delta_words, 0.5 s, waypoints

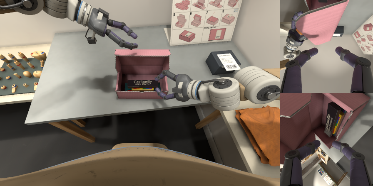R 74 423 282, -61 60 52, 9 71 -70, 26, tips 0 -22 146, 0 21 146. L -22 288 378, 85 53 -1, -5 9 100, 39, tips 0 29 146, 0 -27 147. Base. Head 0 60. Camera 564, 0 87 50, 100 0 0

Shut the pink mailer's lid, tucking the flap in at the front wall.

R right 2 up 94 away 34 tipaway 28 ccw 13 tipleft 7 open 1t500500500i500500500 L down 1 near 1 tipaway 0 open 1t500500499i500499500 B500500500 E500499
